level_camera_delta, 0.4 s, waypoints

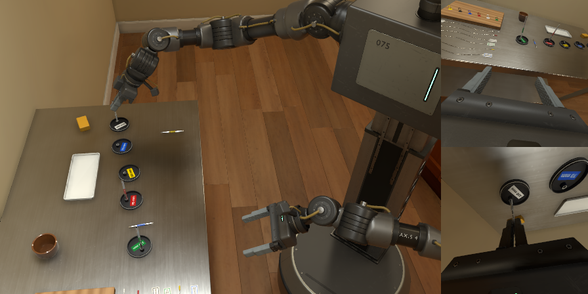R -372 1001 1192, -59 80 -10, 16 0 -99, 5. L 65 981 652, -87 49 0, 1 0 100, 93. Camera 1961, 0 71 70, 100 1 0

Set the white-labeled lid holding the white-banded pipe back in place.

R500501500500499500540 L500500500
